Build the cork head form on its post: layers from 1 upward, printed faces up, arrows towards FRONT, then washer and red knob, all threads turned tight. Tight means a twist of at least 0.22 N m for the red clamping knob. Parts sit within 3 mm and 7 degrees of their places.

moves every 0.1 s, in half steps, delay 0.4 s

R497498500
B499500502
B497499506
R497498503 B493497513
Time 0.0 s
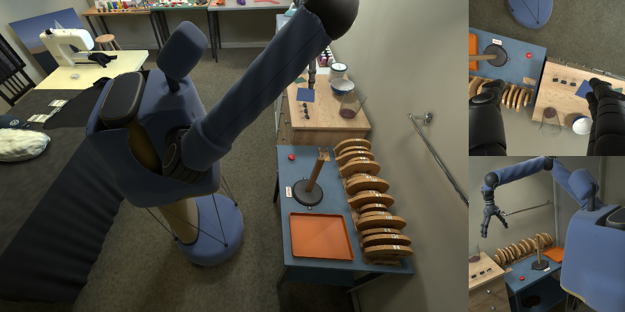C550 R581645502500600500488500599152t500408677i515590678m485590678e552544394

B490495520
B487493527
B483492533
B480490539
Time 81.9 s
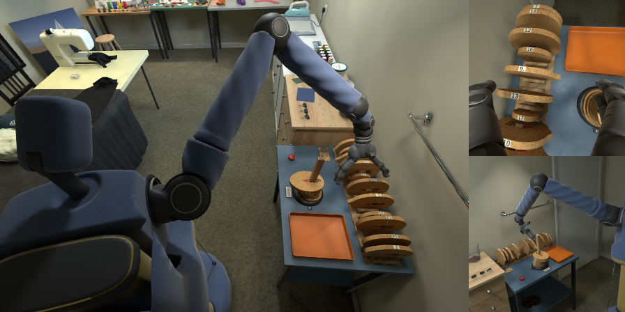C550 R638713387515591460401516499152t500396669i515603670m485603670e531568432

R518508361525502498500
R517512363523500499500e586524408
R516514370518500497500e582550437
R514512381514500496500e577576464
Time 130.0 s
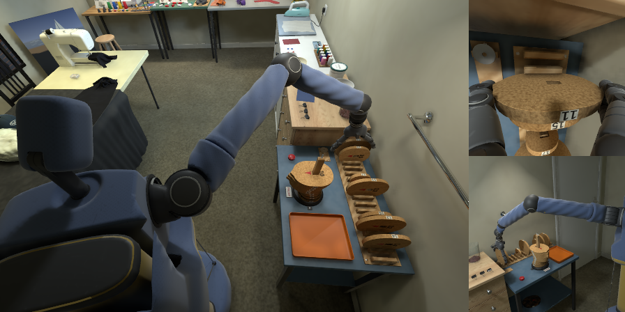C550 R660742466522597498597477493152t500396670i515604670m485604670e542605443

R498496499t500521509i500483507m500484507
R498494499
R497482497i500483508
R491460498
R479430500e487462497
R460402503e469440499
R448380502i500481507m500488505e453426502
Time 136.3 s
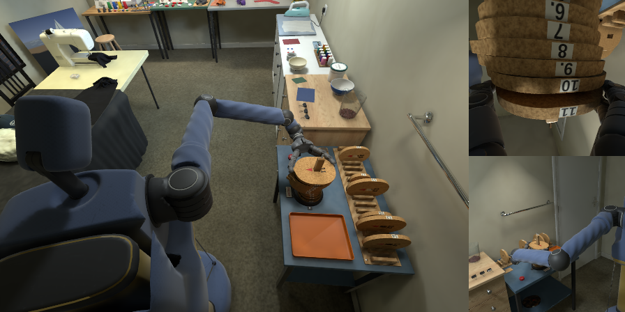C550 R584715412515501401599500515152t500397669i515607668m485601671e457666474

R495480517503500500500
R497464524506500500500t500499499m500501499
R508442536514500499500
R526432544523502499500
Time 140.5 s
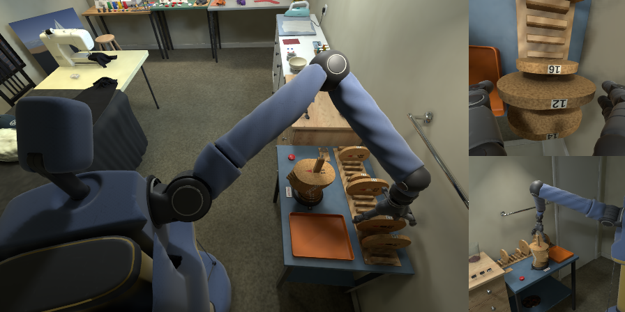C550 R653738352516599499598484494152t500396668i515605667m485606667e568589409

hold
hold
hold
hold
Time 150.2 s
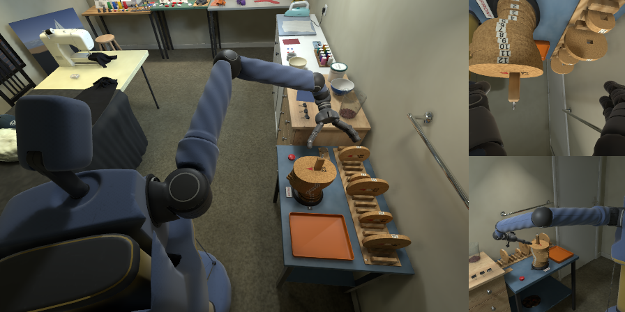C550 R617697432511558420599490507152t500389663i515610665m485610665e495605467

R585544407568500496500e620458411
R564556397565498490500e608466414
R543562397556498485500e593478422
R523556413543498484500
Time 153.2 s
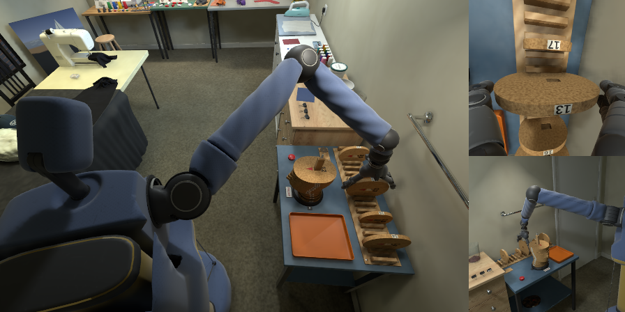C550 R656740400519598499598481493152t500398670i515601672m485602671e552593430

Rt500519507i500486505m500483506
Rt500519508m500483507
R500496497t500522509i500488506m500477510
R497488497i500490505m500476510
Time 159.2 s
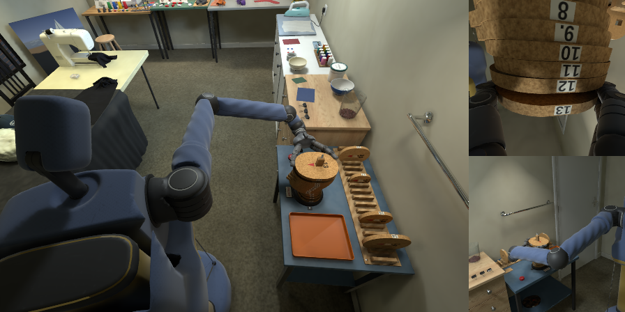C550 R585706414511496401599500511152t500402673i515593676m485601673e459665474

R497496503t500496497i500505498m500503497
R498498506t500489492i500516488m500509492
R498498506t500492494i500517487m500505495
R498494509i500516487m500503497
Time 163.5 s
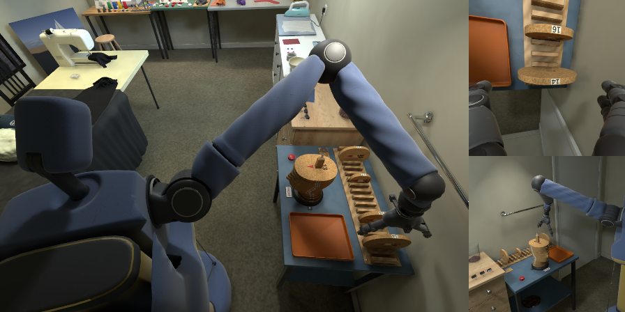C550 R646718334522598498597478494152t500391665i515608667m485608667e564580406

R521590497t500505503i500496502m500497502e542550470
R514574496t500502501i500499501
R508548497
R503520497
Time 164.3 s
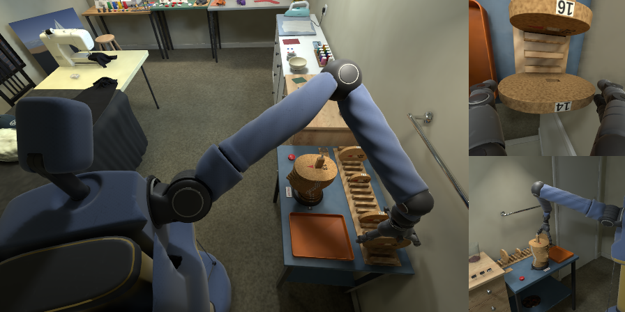C550 R651741333522598499597478494152t500397670i515602671m485602671e574592400

Rt500513507i500486507m500488507
Rm500488507
Rt500510504i500488504m500496502
Rt500503501i500497501m500494502
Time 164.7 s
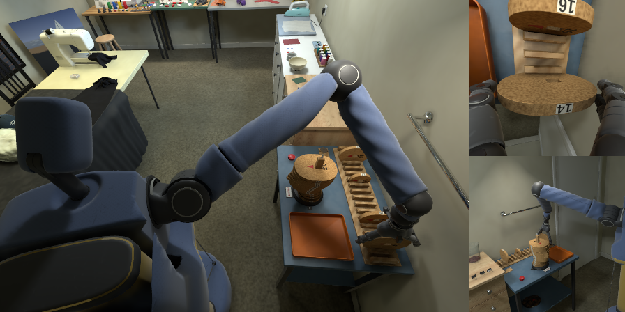C550 R651741333522597499597477494152t500397670i515602672m485602671e574592400

Rt500511504i500493502m500487504
Rt500518507i500490504m500479508
R498496499
R498492499t500523508i500488505m500475509
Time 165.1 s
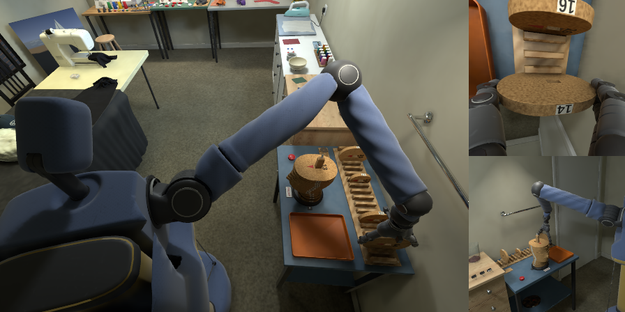C550 R651741333523597499597477494152t500404674i515591677m485598674e574592400

R496476499t500523508m500474509
R490452499t500523508
R473424500i500495502m500472510e474464517
R459402501e462450522
R451382502i500497501m500470510e452442527
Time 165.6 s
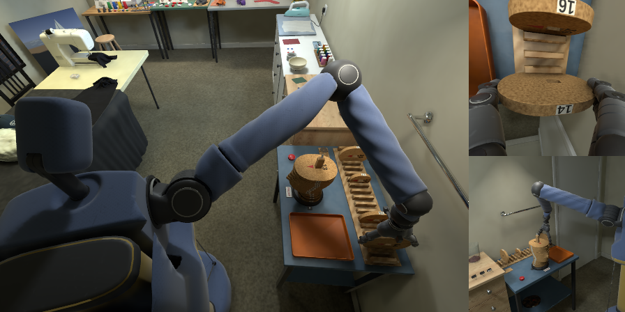C550 R651741333522597499597478494152t500406675i515586679m485597674e573591401

R446376504e443442535
R444376512495500503500e431444546
R444382525488500505500e416452562
R449396546476500506500
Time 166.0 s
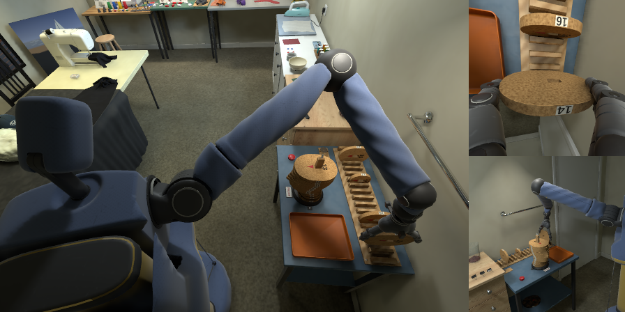C550 R646724334523597499597477494152t500408676i515583680m485598674e564580407

R453416563467502508500i500498501m500468510
R457432577460502510500e379526623
R459442581455502509500e377534613
R459444583452502509500e378556611
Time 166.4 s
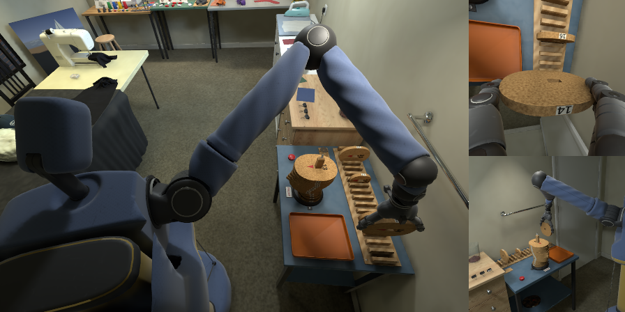C550 R634700337522597493597478495152t500408676i515583680m485598675e545569421

R456446586450502509500e381580608
R454448592447502509500i500499500m500467510e383598603
R450454597445502508500e387612592
R444462597445502508500m500466511e391622582
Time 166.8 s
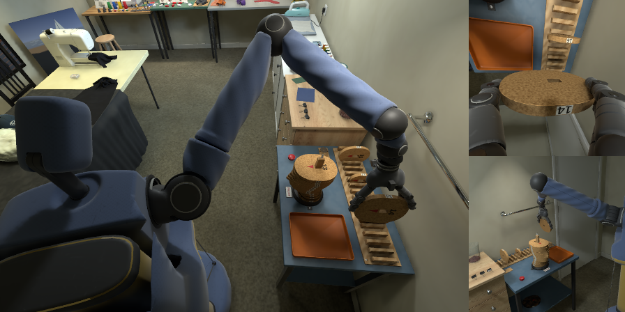C550 R625686352517592465598482500152t500408676i515584680m485598675e518575445

R441474597445502505500e394636572
R440482596444500504500e396642561
R435490595444498504500e400652548
R431500597444496504500e400658532
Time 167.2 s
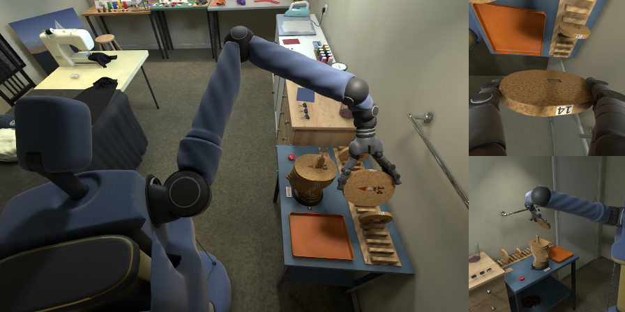C550 R615676371512574433599488504152t500408676i515584680m485598675e492596465

R431506594445496502500i500501500m500465511e405664523
R431512591445496502500e411660507
R434514581451496502500
R449514559462496501500
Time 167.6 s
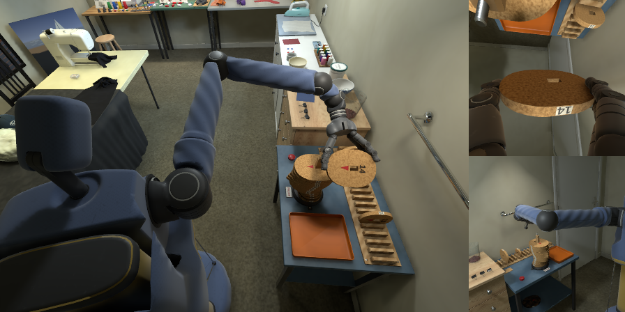C550 R601672391512543410599493509152t500408676i515583680m485598675e468626475

R467508538475498502500
R485502514487500502500
hold
Rm500464511
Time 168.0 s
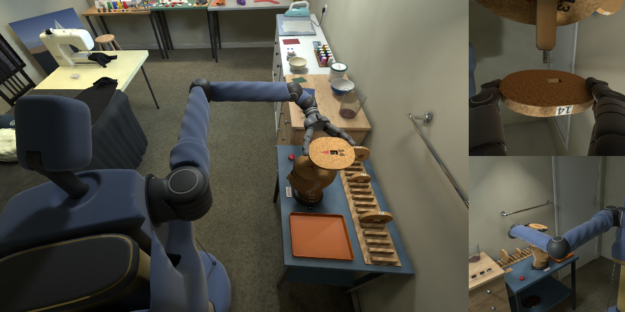C550 R587674409515508402599498515152t500408676i515584680m485598675e450656475

hold
hold
hold
hold
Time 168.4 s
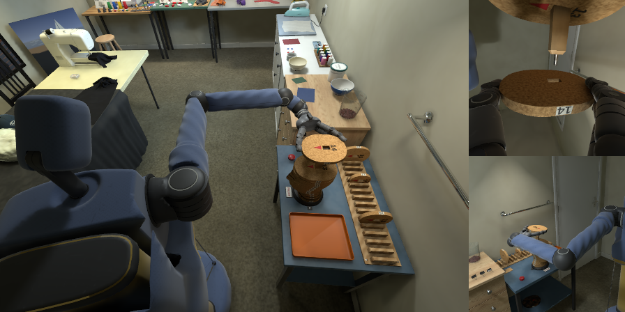C550 R585675412516500401599500516152t500408676i515584680m485598675e448661474

R497494497t500522507m500463511
hold
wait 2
R498530499490502499500
R499560502483504498500
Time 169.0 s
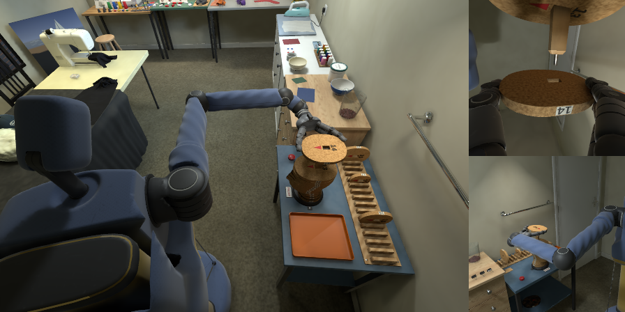C550 R585675412516500401599500516152t500408676i515584680m485598675e448661474

R502566501
R500548500
R495530496500500500500
R495518496
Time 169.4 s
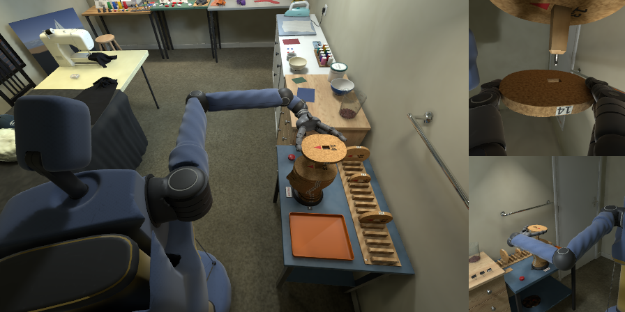C550 R584679412515496401599501515152t500408676i515584680m485598675e449667474

R498512496
R500508497
hold
R498498499
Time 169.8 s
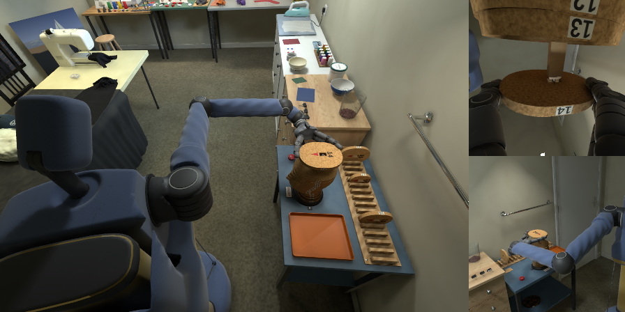C550 R584689413514492401599501514152t500408676i515584680m485598675e451669473

hold
hold
R500500497
R500508497
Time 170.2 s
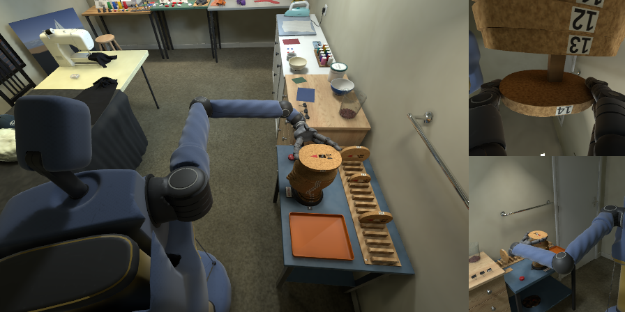C550 R585691413514492401599501514152t500408676i515584680m485598675e451669473

R498524499
R497538497
R497546497
R500540497
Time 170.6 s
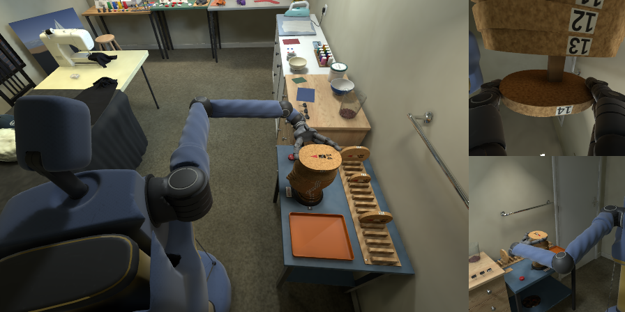C550 R585692413514492401599501514152t500407676i515584681m485598675e451669473

R500524497
hold
hold
hold
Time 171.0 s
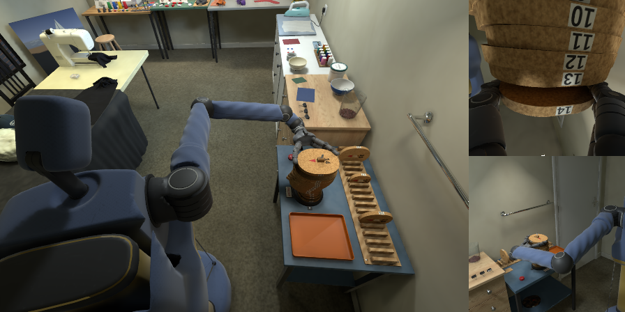C550 R585701413514492401599501514152t500407676i515584681m485597675e453670473

hold
R497500500t500511504m500482507
Rt500501500i500501500m500500501
R497500503t500498499m500501499
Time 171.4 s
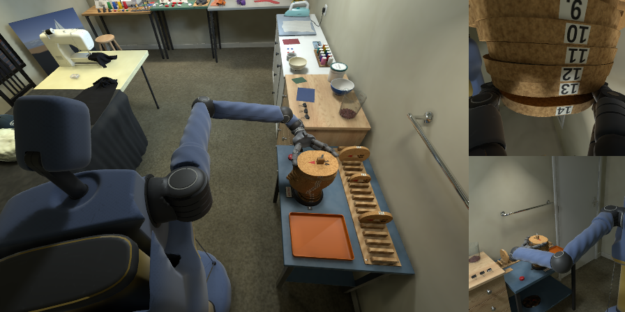C550 R585702413514492401599499514152t500407676i515584681m485597675e454669473

R499500504t500497499i500503499m500502499
R498500506t500496498i500505498m500502498
R498500506t500492495i500512493m500506495
R498500509t500492495i500519490m500505496
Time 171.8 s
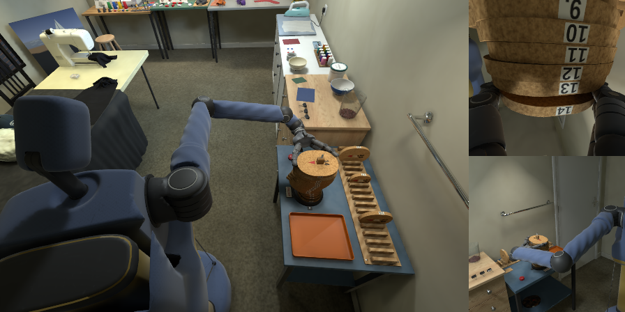C550 R584702413514493401599499514152t500406675i515584681m485600674e454668474

R496498510i500520488m500502498
R494482516502500504500i500517490m500499500
R495462524506500502500i500508495
R503444540511500499500i500499501
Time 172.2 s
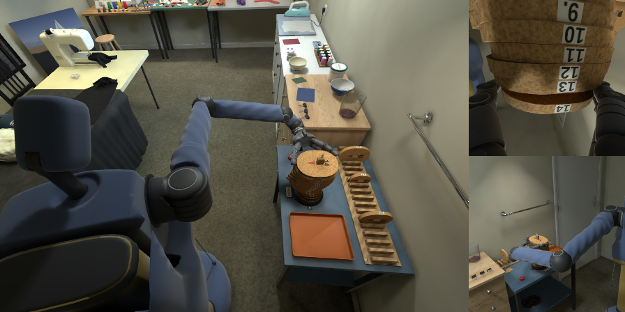C550 R584702415514492401599499514152t500399671i515593676m485603671e455668474

R513440552520498499500i500495503
R539452558532498496500t500501500i500495503
R566470558541498496500i500497502
R590486555551496497500
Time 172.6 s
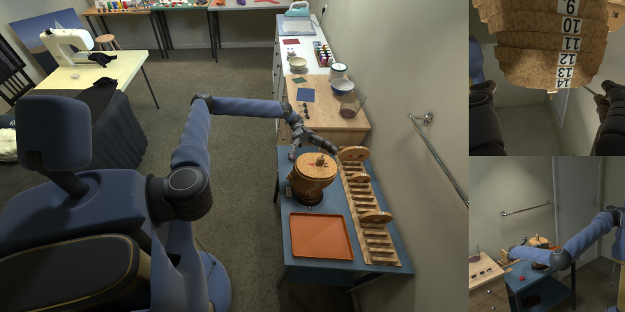C550 R584696421514496401599500514152t500396669i515607668m485602671e454661475

R603498556558496495500e625352479
R605506550562496493500
R606512543563498494500
R604520533565498496500
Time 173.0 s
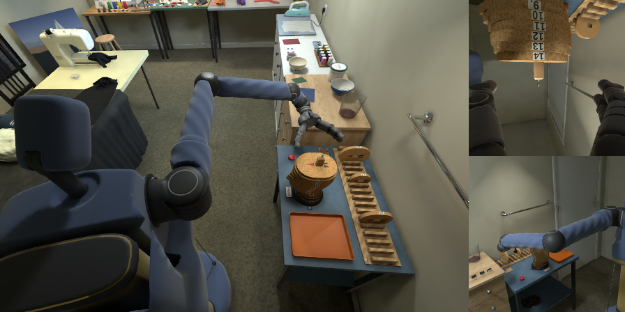C550 R597691434516523404599494515152t500397670i515603671m485602671e468631476

R602528526566500497500
R600536519566500497500
R597540516566500497500e620424424
R590548515566500497500e617440422
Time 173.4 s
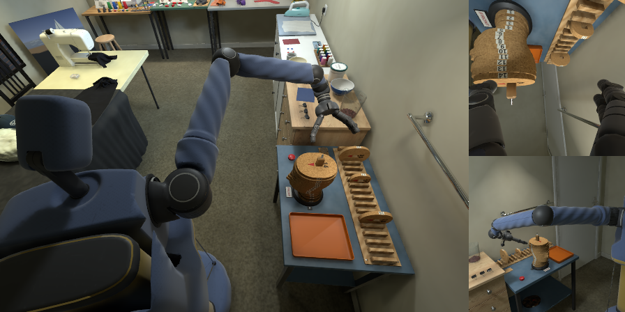C550 R619694445518561423598485511152t500397670i515602671m485602671e493604467

R585554516565500496500e615456420
R575558518561498495500
R562558520555498495500
R544548517542498497500
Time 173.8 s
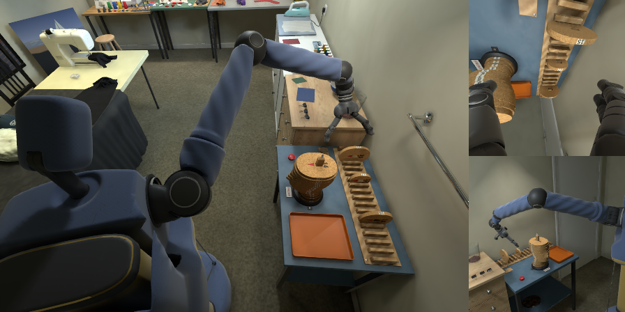C550 R639704450518588457598481502152t500397670i515602671m485602671e517587452

R526534510530498497500
R512516505517500496500
hold
hold
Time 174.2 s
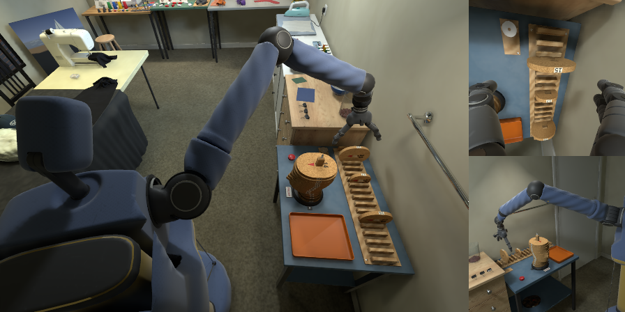C550 R653716456519598491598480495152t500397670i515602671m485602671e534583439

hold
R504520495t500503502i500496503m500495503
R511544496i500495504e535542496
R517568496t500503502i500494503m500495503e544558496
